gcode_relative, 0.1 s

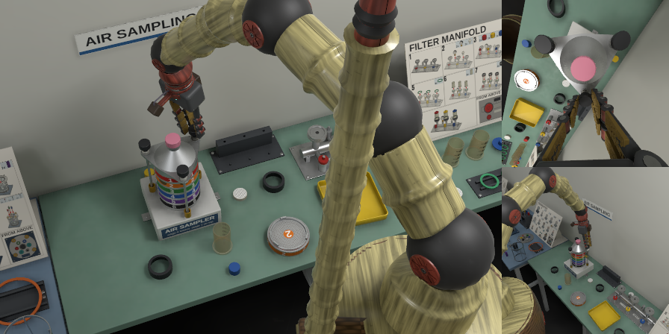R 603 434 258, 14 -11 -98, 65 76 1, 26. Base. Camera -508 321 1500, 62 -1 -78, -2 -100 1

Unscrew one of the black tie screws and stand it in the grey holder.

G91 G1 X-0.1 Y-0.4 Z0.1 A0.0 B-0.1 C3.9 S17.8
